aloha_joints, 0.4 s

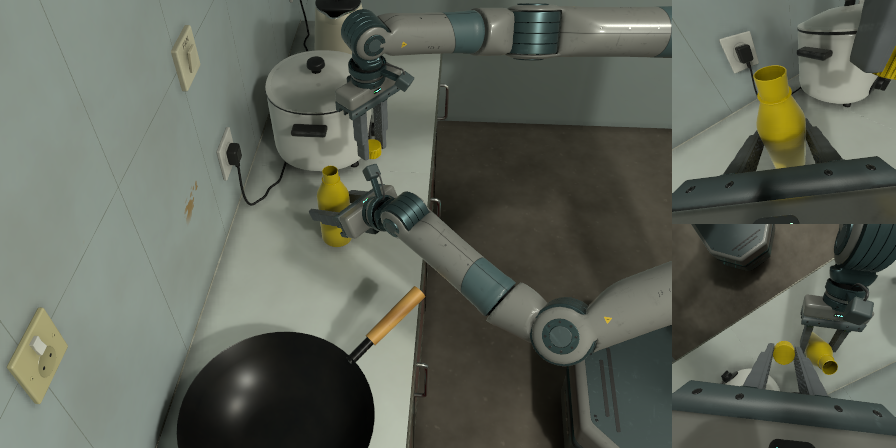R joints 91 -2 -61 33 -114 106 -109, 796 -50 214, 0 0 -100, 64 77 0, 37. L joints 55 13 -44 70 -134 46 -4, 889 -3 86, 68 -54 -50, -62 -78 0, 64. Torso joints 657. Camera 636 1018 1150, 16 -67 -73, -99 -15 -8
[0.956, 0.220, -0.767, 1.226, -2.334, 0.805, -0.064, 0.50, 1.592, -0.035, -1.071, 0.570, -1.992, 1.851, -1.898, 0.29, 0.657]

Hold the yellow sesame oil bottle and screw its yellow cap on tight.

[0.954, 0.224, -0.766, 1.261, -2.355, 0.827, -0.034, 0.44, 1.635, -0.039, -1.086, 0.562, -1.959, 1.878, -2.167, 0.20, 0.657]
